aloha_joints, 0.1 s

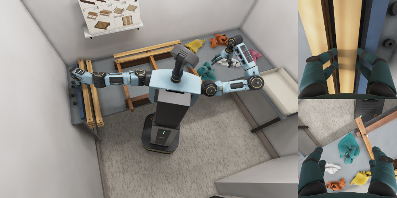R joints 144 80 -116 117 -70 110 128, 362 -348 316, 0 0 -100, 0 100 0, 112, tips 19 -66 131, 19 66 131, -19 66 131, -19 -66 131. L joints 76 113 -109 55 114 -68 -125, 95 768 57, 0 0 -100, -47 88 0, 38, tips 18 27 130, 19 -28 131, -19 -28 131, -19 27 130. Torso joints 682. Base. Camera -550 83 1245, 47 7 -88, 17 -98 2
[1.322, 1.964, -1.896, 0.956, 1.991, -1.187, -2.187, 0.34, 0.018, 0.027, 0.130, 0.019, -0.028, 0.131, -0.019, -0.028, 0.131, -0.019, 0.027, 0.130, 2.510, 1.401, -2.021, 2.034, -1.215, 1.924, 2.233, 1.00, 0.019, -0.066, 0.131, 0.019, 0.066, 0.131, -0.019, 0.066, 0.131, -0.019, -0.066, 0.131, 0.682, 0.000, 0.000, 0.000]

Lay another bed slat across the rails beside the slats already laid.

[1.304, 1.988, -1.859, 0.989, 1.972, -1.199, -2.171, 0.21, 0.019, 0.006, 0.123, 0.019, 0.005, 0.117, -0.019, 0.005, 0.117, -0.019, -0.005, 0.117, 2.510, 1.402, -2.021, 2.034, -1.216, 1.924, 2.233, 1.00, 0.019, -0.066, 0.131, 0.019, 0.066, 0.131, -0.019, 0.066, 0.131, -0.019, -0.066, 0.131, 0.682, 0.000, 0.000, 0.000]
